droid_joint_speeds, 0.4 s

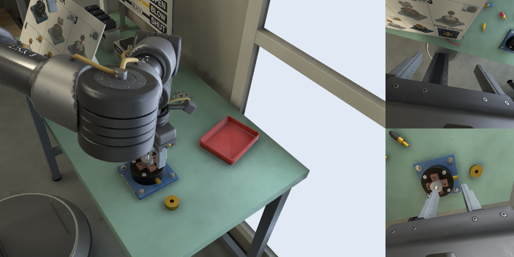R joints 99 74 -112 125 -78 -6 -38, 363 -455 112, 0 0 -100, -3 -100 0, 48. L joints 134 -3 -94 119 -60 34 -140, 315 -33 351, 0 0 -100, 0 -100 0, 110. Torso joints 806. Camera 53 -922 749, 49 53 -70, 78 -62 7

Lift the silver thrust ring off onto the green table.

[-0.18, -0.20, -0.09, 0.04, 0.19, -0.20, 0.20, 0.57, 0.00, -0.01, 0.00, 0.00, 0.00, -0.01, 0.01, 0.00, 0.004]
